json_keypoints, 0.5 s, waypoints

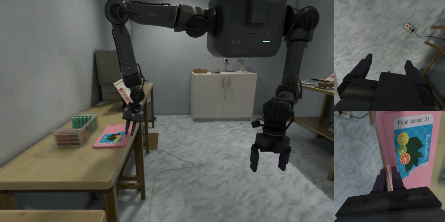R 45 -579 18, -1 -26 -97, -2 -97 26, 19. L 390 -38 14, 0 0 -100, 0 -100 0, 94. Base. Camera 962 -423 408, -96 4 -29, 5 100 -1
{"right": {"points": [46.1, -548.4, 133.7, 45.7, -560.5, 12.7, 44.9, -598.2, 22.8]}, "left": {"points": [390.4, -37.6, 133.8, 390.4, -94.7, 13.8, 390.4, 19.3, 13.8]}, "base": [0.0, 0.0, 0.000]}

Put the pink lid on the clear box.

{"right": {"points": [46.2, -549.1, 137.4, 45.6, -570.3, 18.9, 45.2, -589.6, 24.0]}}
